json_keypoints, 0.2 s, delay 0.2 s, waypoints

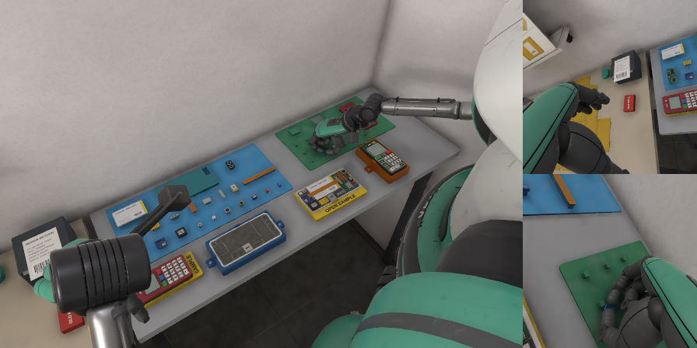R 419 -414 0, 0 0 -100, 99 15 0, 0, tips 18 35 106, 19 56 108, 6 43 71, -10 40 63, -21 40 57. L 415 274 340, 0 0 -100, -100 0 0, 96, tips 15 12 123, 21 -106 124, 4 -106 125, -12 -107 122, -28 -104 102. Base. Camera 116 328 812, 39 -53 -75, -83 -56 -3
{"right": {"points": [418.6, -413.2, 120.4, 408.7, -415.1, 0.4, 428.5, -412.1, 0.4], "thumb": [18.1, 35.1, 105.7], "index": [19.2, 56.0, 107.6], "middle": [6.5, 43.5, 70.8], "ring": [-9.8, 40.3, 63.0], "little": [-20.9, 39.8, 56.7]}, "left": {"points": [414.9, 273.6, 460.4, 356.9, 273.6, 340.5, 472.9, 273.6, 340.4], "thumb": [15.1, 12.0, 123.1], "index": [21.1, -105.7, 124.2], "middle": [4.0, -106.2, 125.3], "ring": [-12.5, -106.9, 121.5], "little": [-28.1, -104.4, 102.2]}, "base": [0.0, 0.0, 0.000]}

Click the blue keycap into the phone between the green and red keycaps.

{"right": {"points": [418.3, -413.2, 120.4, 408.3, -415.1, 0.4, 428.1, -412.1, 0.4], "thumb": [18.1, 40.1, 103.8], "index": [20.0, 51.2, 105.6], "middle": [6.5, 43.5, 68.5], "ring": [-9.8, 40.3, 60.0], "little": [-20.2, 39.5, 55.4]}, "left": {"points": [415.0, 273.6, 460.2, 357.0, 273.6, 340.2, 473.0, 273.6, 340.2]}, "base": [-0.2, 0.4, 0.000]}
